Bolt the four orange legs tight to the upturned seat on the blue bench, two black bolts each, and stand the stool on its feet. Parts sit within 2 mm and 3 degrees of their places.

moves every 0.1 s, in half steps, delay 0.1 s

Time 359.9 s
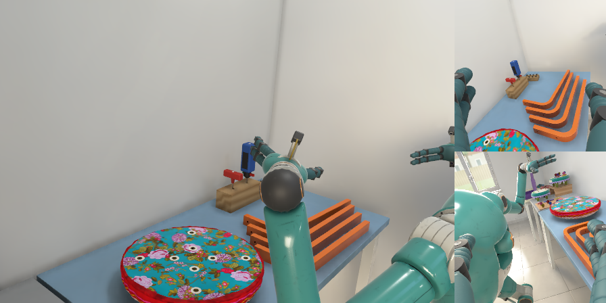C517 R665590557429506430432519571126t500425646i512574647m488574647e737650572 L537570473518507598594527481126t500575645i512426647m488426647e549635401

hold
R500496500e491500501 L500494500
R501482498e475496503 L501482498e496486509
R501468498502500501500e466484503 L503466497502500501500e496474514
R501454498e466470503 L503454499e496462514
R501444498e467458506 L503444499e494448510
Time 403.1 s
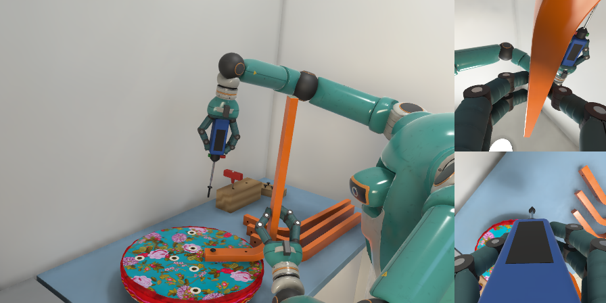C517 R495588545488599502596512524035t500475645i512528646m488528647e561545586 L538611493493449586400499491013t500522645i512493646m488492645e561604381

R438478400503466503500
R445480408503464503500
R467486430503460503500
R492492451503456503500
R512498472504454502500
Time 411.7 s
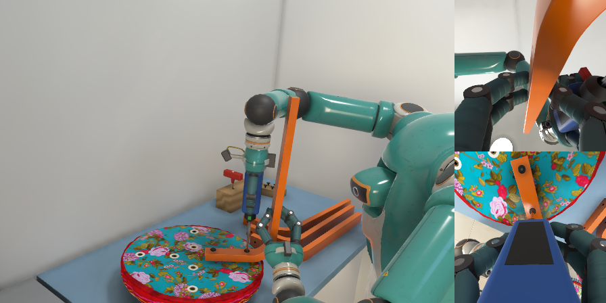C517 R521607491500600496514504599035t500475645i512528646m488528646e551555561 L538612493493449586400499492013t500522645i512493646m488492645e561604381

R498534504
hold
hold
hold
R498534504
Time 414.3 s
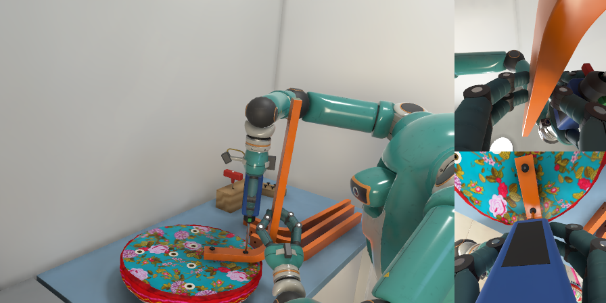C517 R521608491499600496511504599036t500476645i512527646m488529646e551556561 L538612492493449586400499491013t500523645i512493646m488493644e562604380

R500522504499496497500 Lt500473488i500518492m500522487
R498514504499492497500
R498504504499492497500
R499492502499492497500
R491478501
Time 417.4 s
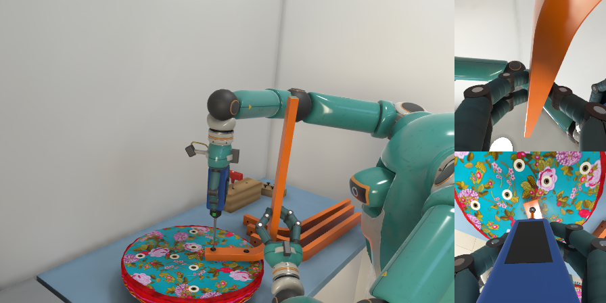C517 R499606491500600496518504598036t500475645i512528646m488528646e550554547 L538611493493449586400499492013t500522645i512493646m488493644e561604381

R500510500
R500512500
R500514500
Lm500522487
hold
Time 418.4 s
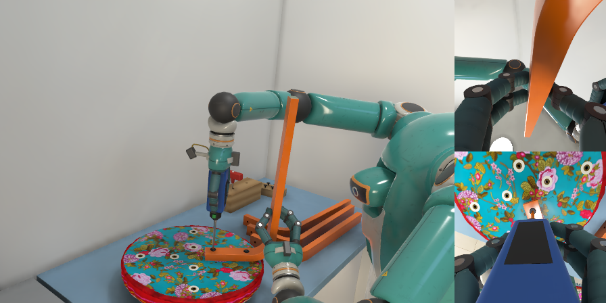C517 R499607491499600496519504598036t500475645i512528646m488528646e550555547 L538611493493449586400499491013t500522645i512493646m488493644e561604381

R498530499
R500532500
hold
R497532501
R497532501
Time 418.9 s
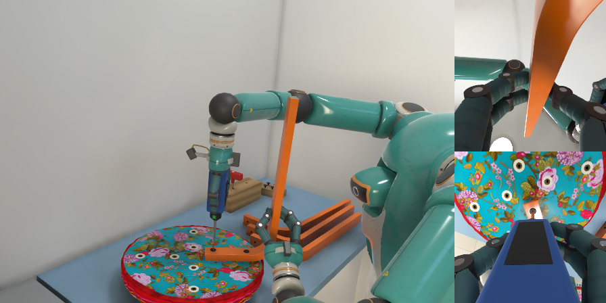C517 R499607490498600496519504598035t500475645i512528646m488528646e550555547 L538611493493449586400499491013t500523645i512493646m488493644e561604381

hold
hold
hold
hold
hold
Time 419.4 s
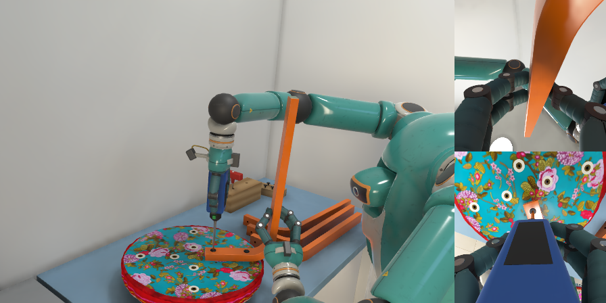C517 R499608490499600496519504598035t500475645i512528646m488528646e550555547 L538611493493449586400499491013t500523645i512493646m488493644e561604381

R499530502
R499532502
Li500519490m500521488
hold
R497530501
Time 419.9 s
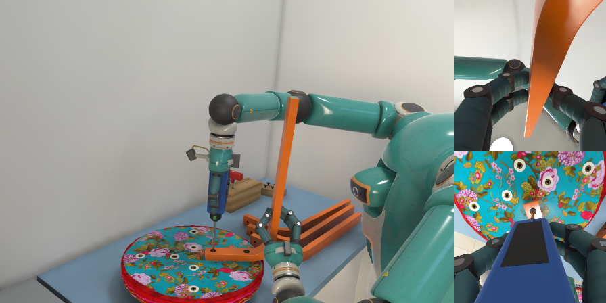C517 R499608490498600496517504598036t500475645i512527646m488529646e549555547 L538611493493449586400499491013t500523645i512493646m488493644e561604381

hold
hold
R497528501499506497500
R499526502499502497500
R499520502498496499500
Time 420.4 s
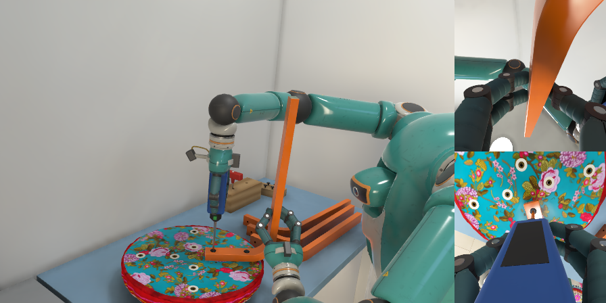C517 R499608490499600496515504599036t500475645i512527646m488529646e549555547 L538611493493449586400499491013t500523645i512493646m488493644e561604381

R499514502498492499500
R497502501499492497500
R499488502498490499500
R502468512500494500500
R507446525
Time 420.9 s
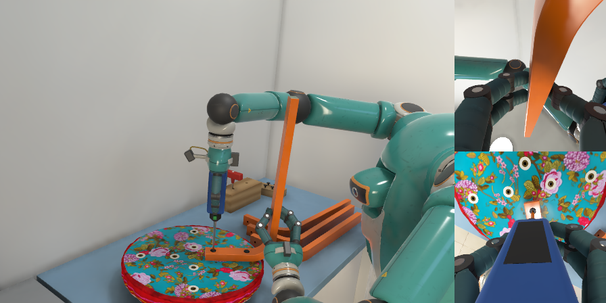C517 R499607491500600496505504600036t500475645i512528646m488528646e549555547 L538611493493449586400499492013t500522645i512493646m488493644e561605381

R512438544502506501500
R511434561505512504500 L501500503502498501500
R502432579504518506500 L505500509500494500500
R490434591504522506500 L512500518500488500500
R474436598504524506500 L522500535500478500500
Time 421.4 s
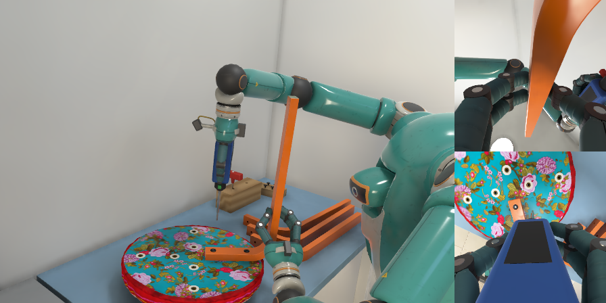C517 R501590504496600499512502599036t500475645i512528646m488528646e552545559 L538611494492449586401499489013t500522645i512493646m488493644e562605381

R461440599501526507500 L528500553502468501500
R452442599501528509500 L527502570502460501500
R449444600502530512500 L521500580500456500500
R449446600502530512500 L508500579500458500500e590610585
R452446599500530511500 L495500574500462500500e583592596
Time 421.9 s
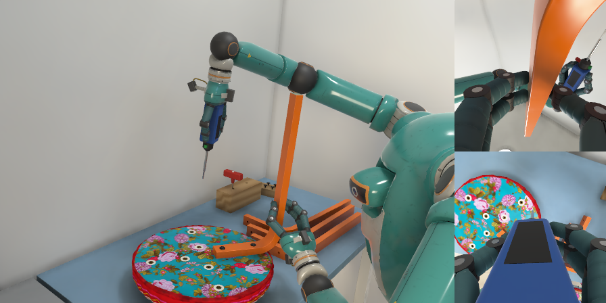C517 R490574531488599503537502593036t500475645i512528646m488528646e556537569 L542612508466449579408500460013t500523645i512493646m488493644e575626390

R463458599501532509500 L489500558500470500500
R479476597501534507500 L488500545500478500500
R500496598500538506500 L490500528497486501500t500473488i500520490m500520489
R523514596497542503500 L495500517497492501500
R540534597496546500500 L499500508500496500500
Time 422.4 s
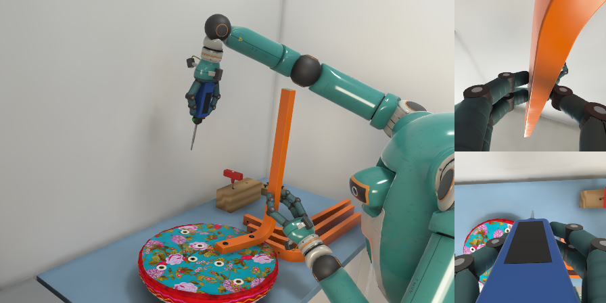C517 R483564559482598507564506577036t500475645i512528646m488528646e560532575 L539612521447450568421500439013t500523645i512493646m488493644e589641409

R552544593496548500500 L500500504
R558548594494550500500
R560548595494550498500
R558550594494550498500
R558550594494550498500
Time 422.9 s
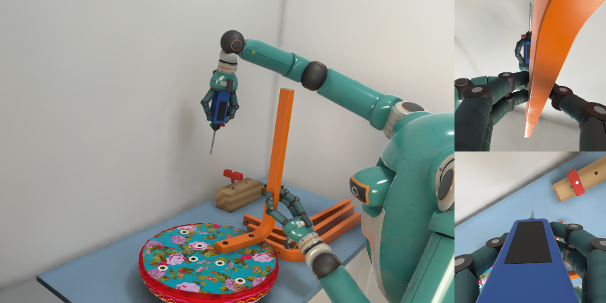C517 R497576585486599510591509540036t500475645i512528646m488528646e573539600 L539612522446450568422500438013t500523645i512493646m488493644e590642411

R557548596494550498500
R557546596494550498500
R558546594494550500500
R558548594494550500500
R557548596494548498500
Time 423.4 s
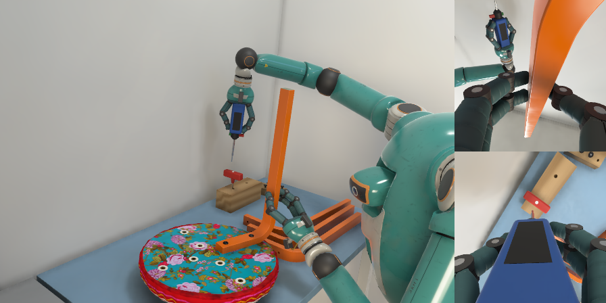C517 R514589611492599509599508493036t500475645i512528646m488528646e590545616 L539612522446450568422500438013t500523645i512493646m488493644e590642411

R557546596494548498500
R558546594494550500500
R558548594494550500500
R557546591494546498500
R551544584496544498500
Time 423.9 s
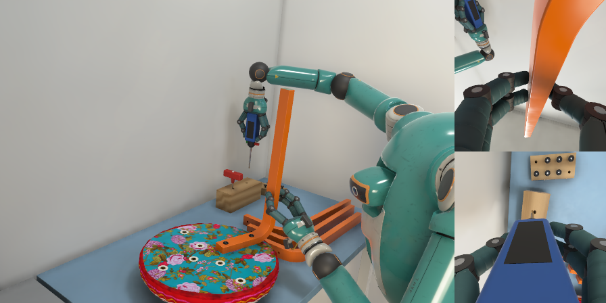C517 R530603637497600506585505448036t500475645i512528646m488528646e605549623 L539612522446450568422500438013t500523645i512493646m488493644e590642411

R541544567498536499500
R531542550498526499500
R518536529498514499500
R508530512500506500500
R503520503 Lm500519490
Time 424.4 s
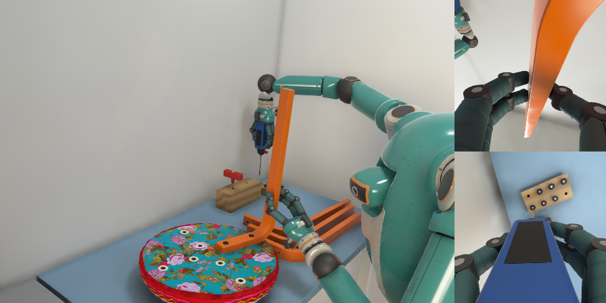C517 R540615653499600503567503425036t500475645i512528646m488528646e610552626 L539612522446450568422500438013t500523645i512493646m488493644e590642411

R500512500
R500504500500500500500e501494498
hold
hold
hold
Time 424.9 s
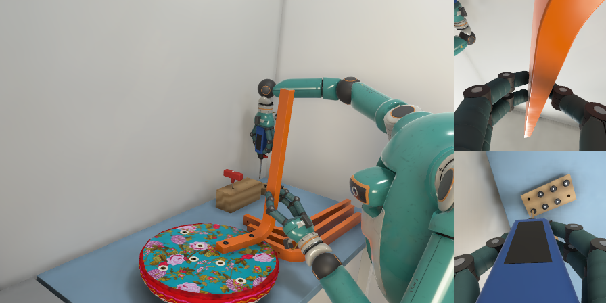C517 R541618654499600503566503425036t500475645i512528646m488528646e610552626 L539612522446450568422500438013t500523645i512493646m488493644e590642411

hold
hold
R501496498
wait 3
L497500512500492500500
L491500527500484500500
L477500545499476502500
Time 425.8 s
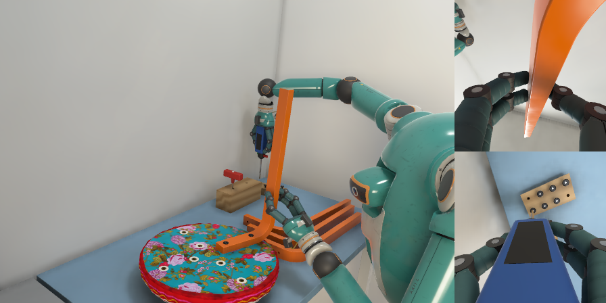C517 R541618654499600503566503425036t500475645i512528646m488528646e610552626 L538612524443450565424500435013t500523645i512493646m488493644e591643412

L461500557499470502500
L443500554500468500500
L432498543500470500500
L427498528500474500500
L429498518500480500500
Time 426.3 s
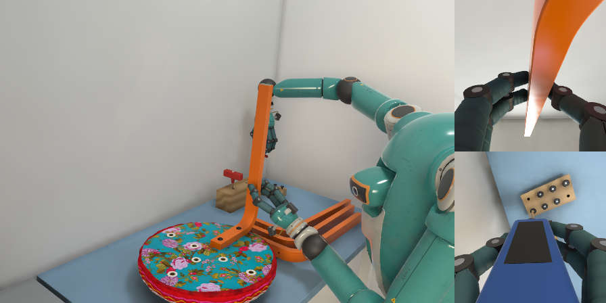C517 R541618654499600503566503425036t500475645i512528646m488528646e610552626 L524612537428450549444500417013t500522645i512492646m488492645e595645437

L438498509501484498500
L449498502501486498500
L463498500500490500500
L474500495500494500500i500522488m500522488
L485498494
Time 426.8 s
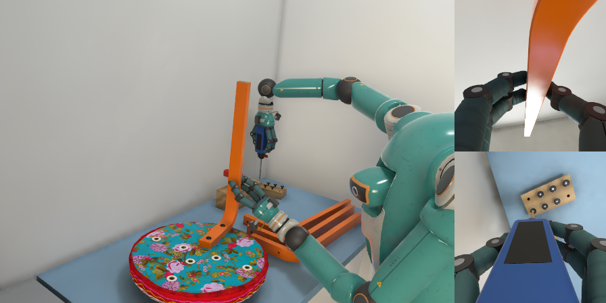C517 R541618654499600503566503425036t500475645i512528646m488528646e610552626 L511613540423450539455500411013t500521644i512492647m488491645e589641449

hold
L498498495
hold
L500500496500500500500t500480492i500517492m500517491
Lt500493498i500506498m500506498
Lt500501500i500499500m500499500
Lt500502500i500498500m500498500
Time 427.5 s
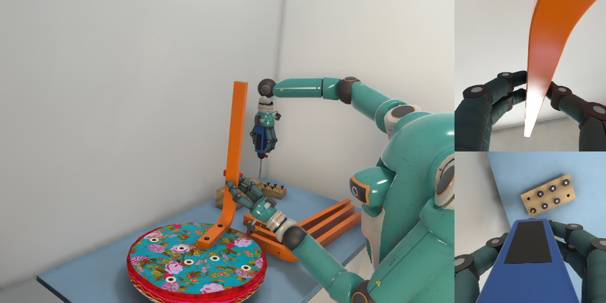C517 R541618654499600503566503425036t500475645i512528646m488528646e610552626 L510613539422451539456500410014t500522645i512491647m488490646e588641449

Lt500503500i500497500m500497500
Lt500504500i500497500m500497500
Lt500507500i500484499m500487500
Lt500504500i500487499
Lt500501501m500491501
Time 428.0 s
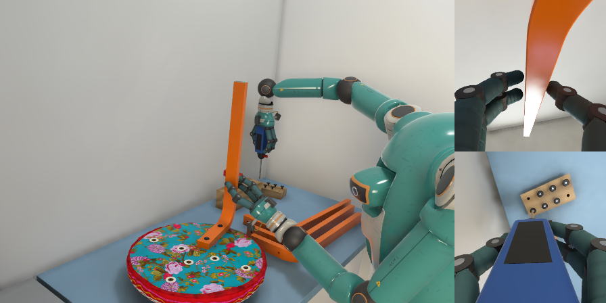C517 R541618654499600503566503425036t500475645i512528646m488528646e610552626 L510613539422451539456500410030t500528645i512481647m488481646e588641449

Lt500497501
hold
Lt500498500
hold
L506496496
L514492493
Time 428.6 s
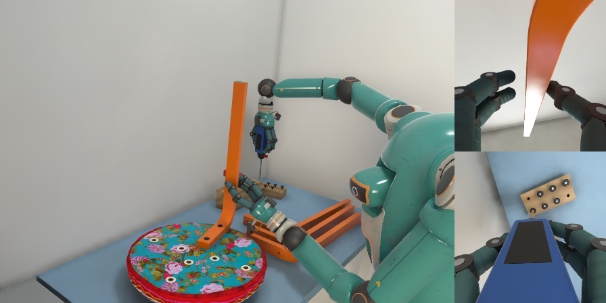C517 R541618654499600503566503425036t500475645i512528646m488528646e610552626 L510613539422451539456500410034t500526646i512475646m488475647e588641449

L525488487
L536484482500502500500e537516483
L547486481497508501500
L556492480492516503500
L559504484487528505500
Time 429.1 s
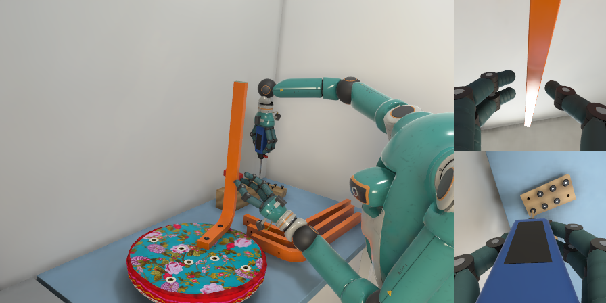C517 R541618654500600503566503425036t500475645i512528646m488528646e610552626 L518610535423451541453499412034t500526646i512475646m488475647e596644444

L562516487484538506500
L563526490479546509500
L563530494476552510500
L561532495476554510500
L561532495476554510500
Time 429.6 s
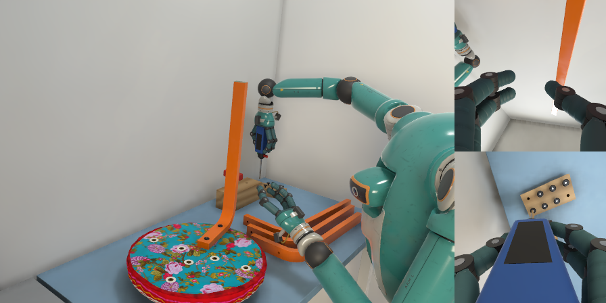C517 R541618654499600503566503425036t500475645i512528646m488528646e610552626 L536614533448456573425482436034t500526646i512475646m488475647e589643419

L561532495476552510500
L560532497475552509500
L555530499469548507500
L549528503464540504500
L541526506457532504500
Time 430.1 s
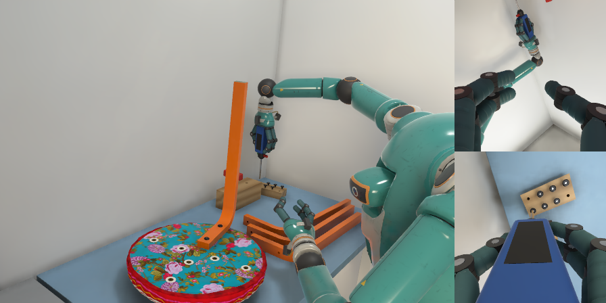C517 R541618654499600503566503425036t500475645i512528646m488528646e610552626 L554622534493475597407466484034t500526646i512475646m488475647e560621404

L536524508451526503500
L531524513446520504500
L531524515445516503500e489496521
L531524515444516505500e479492539
L526524515444514505500e463474558
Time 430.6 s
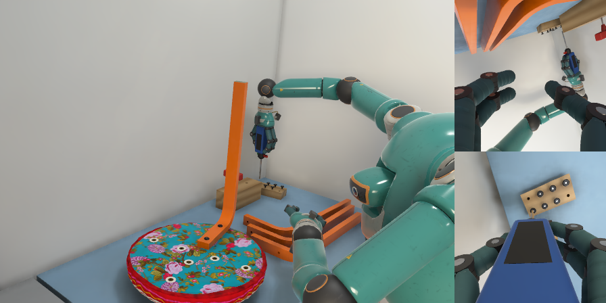C517 R541618654499600503566503425036t500475645i512528646m488528646e610552626 L565631536517520596409466523034t500526646i512475646m488475647e550611406

L528524516442514504500e453456576
L530524517442514504500e450444594
L530526517442514504500e455436607
L528528516442514504500
R500496500 L523522516448512504500
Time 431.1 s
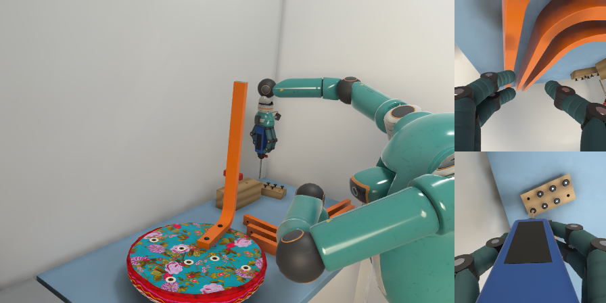C517 R541618654500600503566503425036t500475645i512528646m488528646e610552626 L574639540527567569416482551034t500526646i512475646m488475647e539599427

L522520514455510503500
L516514509469508502500
L510508506480504500500
L506504502491502501500
L502500501
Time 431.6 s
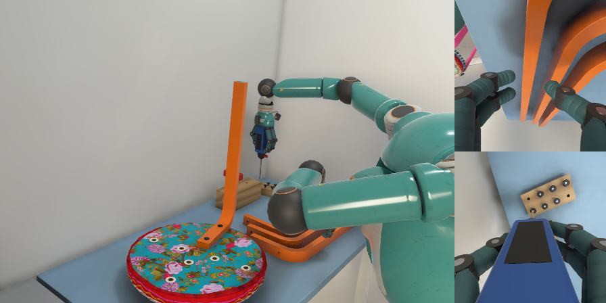C517 R541618654500600503566503425036t500475645i512528646m488528646e610552626 L580644543531587539421500561034t500526646i512475646m488475647e537589449

hold
hold
R501502498498502504500
R502506496
R502506496498502504500
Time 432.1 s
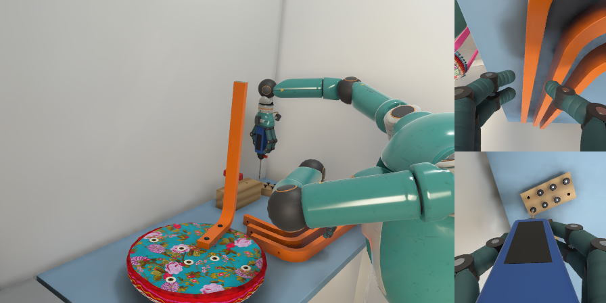C517 R541619653498600503565503424036t500475645i512528646m488528646e611552626 L580644543531587538421501562034t500526646i512475646m488475647e537589450

R501504498
hold
R501500498
hold
hold
L504508502
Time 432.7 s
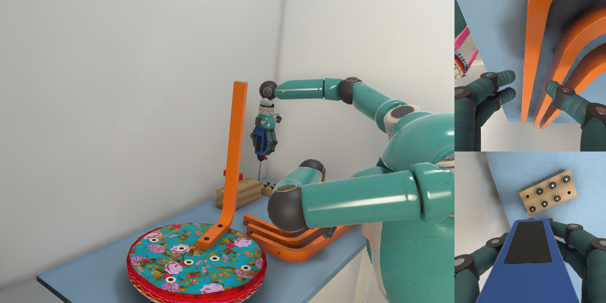C517 R541620653497600502565504424036t500475645i512528646m488528646e612552626 L580644543531587538421501562034t500526646i512475646m488475647e537589450

R500500500 L507518505
R500504500 L510526508
R500508500 L510532508
R500508500 L507534503
R500508500i500475492m500476493 L504534500498500499500
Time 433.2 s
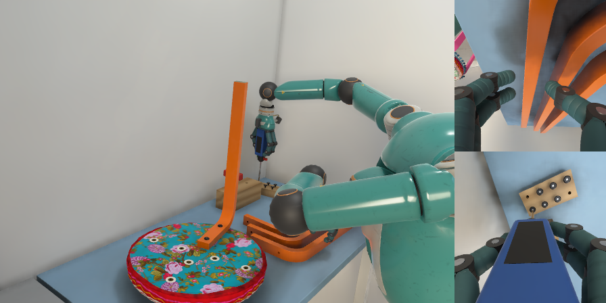C517 R541621653497600502565504424036t500475645i512528646m488528646e611553626 L582649545531587538421501562034t500526646i512475646m488475647e539592452

R500508500 L505530498
R500508500 L506528496
R500508500 L503522497
L503514499
hold
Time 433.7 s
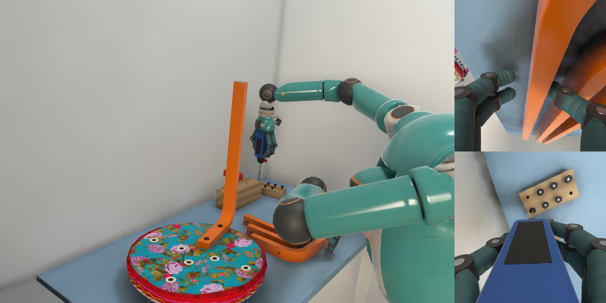C517 R541622653496600502565504424036t500475645i512528646m488528647e611553626 L583657544531587537421502562034t500526646i512475646m488475647e541596452

L500502500
R503496499
R503488499 Li500500501
R500472500
R499458502500500500500
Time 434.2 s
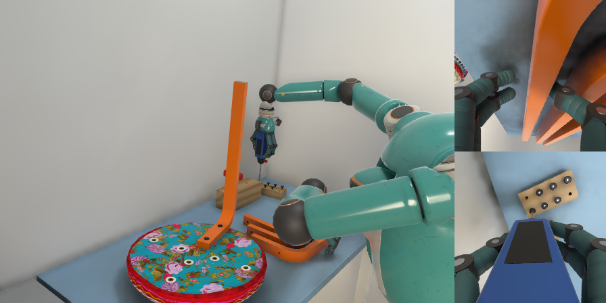C517 R541622653497600502565504424036t500475645i512528646m488528647e612553626 L583658544531587537421502562034t500526646i512475646m488475647e541597452

R500448500
R500446500
R498456499
R500472500
R500486500
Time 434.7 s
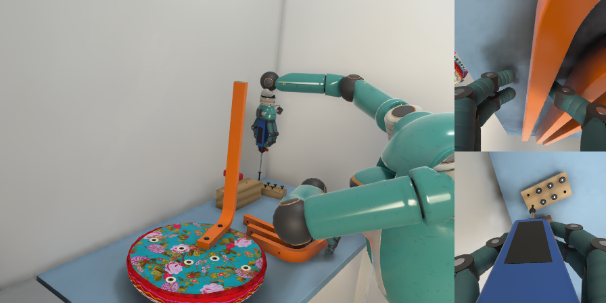C517 R541610653497600502565504424036t500475645i512528646m488528647e612550626 L583658544531587537421502562034t500526646i512475647m488475647e541597452

hold
R500498500
hold
Lt500496500i500504500m500505500
Lt500495500i500505500
Lt500495500m500506500
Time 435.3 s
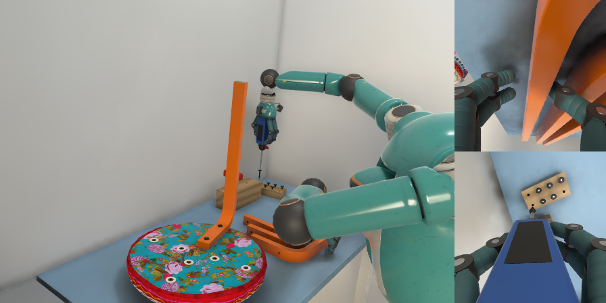C517 R541609653497600502565504424036t500475645i512528646m488528647e612549626 L583658544531587537421502562033t500525646i512475647m488476647e541597452

Lt500501500i500505500m500506500
Li500505500m500506500
Li500505500m500506500
Li500506500m500506500
Li500506500m500506500
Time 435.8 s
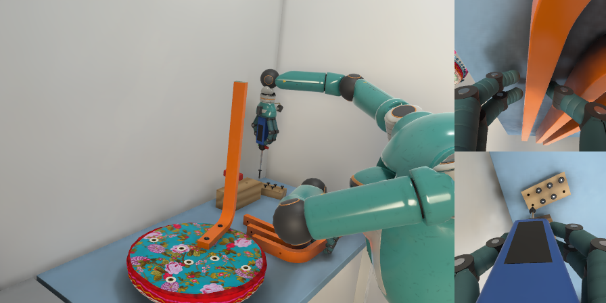C517 R541609653497600502565504424036t500475645i512528646m488528647e612549626 L584658544531587537421502562025t500524646i512481647m488485647e541597452

Li500506500m500506500
L498502499i500506500m500501500
Li500506500
Li500506500m500499499
Li500506500
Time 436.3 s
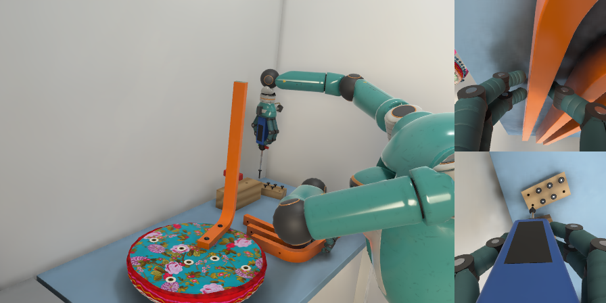C517 R541609653497600502565504424036t500475645i512528646m488528647e612549626 L584658544531587537421502562020t500525646i512487647m488489647e541597452

Li500506500
Lt500498499i500502499m500501499
Lt500487496i500509496m500509497
Lt500477491i500516491m500517493
Lt500471487i500522488m500521490
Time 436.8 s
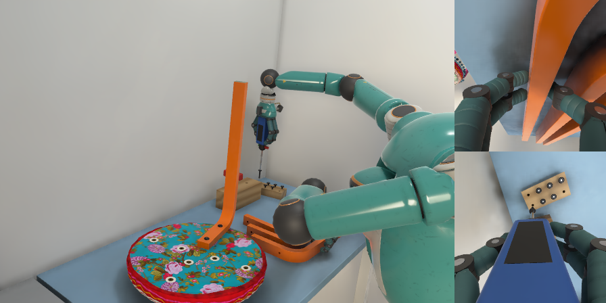C517 R541609653497600502565504424036t500475645i512528646m488528647e612549626 L583658544531587537421502562015t500523645i512492647m488491646e541597452

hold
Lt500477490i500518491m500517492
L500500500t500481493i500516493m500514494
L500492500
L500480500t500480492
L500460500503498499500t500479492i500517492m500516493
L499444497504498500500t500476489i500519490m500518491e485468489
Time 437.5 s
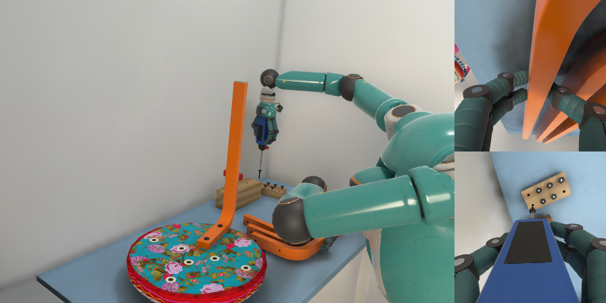C517 R541609653497600502565504424036t500475645i512528646m488528647e612549626 L583655544531587537421502562013t500522645i512492646m488491646e540596452

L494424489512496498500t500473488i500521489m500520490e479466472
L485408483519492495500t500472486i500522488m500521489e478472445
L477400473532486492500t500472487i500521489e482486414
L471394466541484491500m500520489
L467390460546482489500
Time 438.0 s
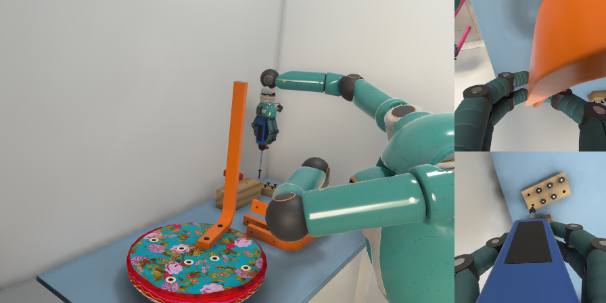C517 R541609653497600502565504424036t500475645i512528646m488528647e612549626 L579632539530578555416494554013t500522645i512493646m488492646e535589440

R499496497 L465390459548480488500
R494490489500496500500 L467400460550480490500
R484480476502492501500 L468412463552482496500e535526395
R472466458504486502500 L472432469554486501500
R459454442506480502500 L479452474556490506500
